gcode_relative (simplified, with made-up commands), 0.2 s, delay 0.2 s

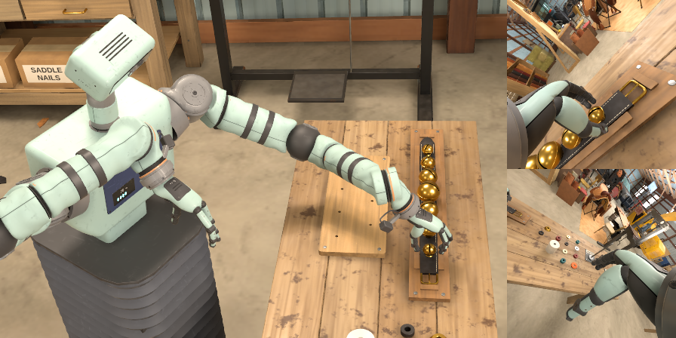R 438 -142 1178, 0 0 -100, 100 0 0, 81, tips 13 -10 103, 18 89 104, 3 90 105. L 673 341 843, 1 0 -100, -88 -48 -1, 42, tips 12 -12 104, 18 -66 105, 4 -66 105. Base. Camera 1243 -840 2123, -53 58 -61, 79 61 -11

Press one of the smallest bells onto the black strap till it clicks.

T2 G91 G1 X-0.5 Y1.4 Z17.1 A-0.2 B0.1 C-0.2 S41.4
